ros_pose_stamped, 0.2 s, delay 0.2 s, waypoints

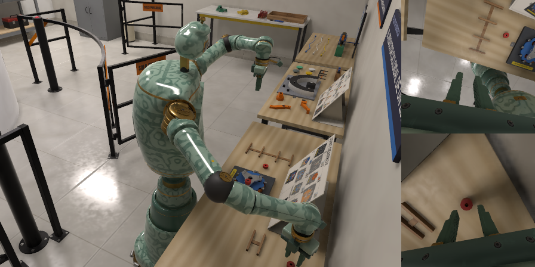R 483 -513 57, 1 0 -100, 69 -73 1, 36. L 400 251 350, 0 0 -100, -31 -95 0, 22. Base. Camera 166 -1167 968, -3 84 -54, 100 6 4
right_pose: {position: {x: 0.4826, y: -0.5129, z: 0.0573}, orientation: {x: 0.930, y: 0.368, z: 0.003, w: 0.004}}
right_gripper: {position: 0.0364}
left_pose: {position: {x: 0.3995, y: 0.2511, z: 0.3497}, orientation: {x: -0.988, y: 0.155, z: -0.002, w: 0.000}}
left_gripper: {position: 0.0218}
base: {forward: 0.0000, left: 0.0000, turn_left: 0.000}

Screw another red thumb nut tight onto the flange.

right_pose: {position: {x: 0.4810, y: -0.5091, z: 0.0252}, orientation: {x: 0.930, y: 0.368, z: 0.002, w: 0.003}}
left_pose: {position: {x: 0.3990, y: 0.2506, z: 0.3492}, orientation: {x: -0.988, y: 0.155, z: -0.002, w: 0.006}}
base: {forward: 0.0001, left: -0.0003, turn_left: 0.001}
